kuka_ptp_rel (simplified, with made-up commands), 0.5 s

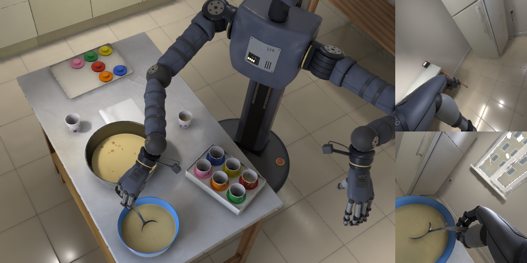R joints 68 15 -62 55 23 -55 46, 792 -132 142, 25 -5 -97, 97 -4 26, 5, tips 15 42 124, 24 65 125, 7 58 125, -10 41 61, -21 41 55. L joints 108 75 -89 100 -113 86 -127, 540 472 336, 0 0 -100, -85 -52 0, 96, tips 15 12 123, 21 -106 124, 4 -106 125, -13 -107 122, -28 -104 102. Torso joints 655. Base. Camera 1346 321 1522, -54 -24 -80, -49 87 8

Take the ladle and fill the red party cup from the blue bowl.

R: PTP_REL {A1 -4.09, A2 4.89, A3 4.54, A4 3.84, A5 4.43, A6 6.65, A7 1.56}
R: GRIP(0.0)
L: PTP_REL {A1 -0.04, A2 0.05, A3 -0.02, A4 -0.07, A5 0.02, A6 -0.10, A7 -0.07}
